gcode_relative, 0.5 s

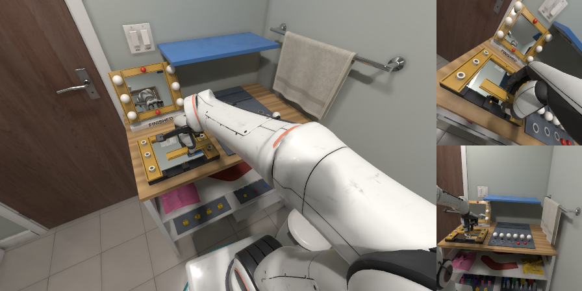R 507 75 94, 5 -2 -100, 99 12 5, 28, tips 21 42 176, 34 91 178, 9 91 177, -14 60 80, -31 60 72. Base. Head -20 45. Camera 17 129 584, 67 -24 -71, -34 -94 0

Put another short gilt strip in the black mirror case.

G91 G1 X-19.9 Y25.9 Z-20.8 A0.5 B-0.4 C0.6 S13.9
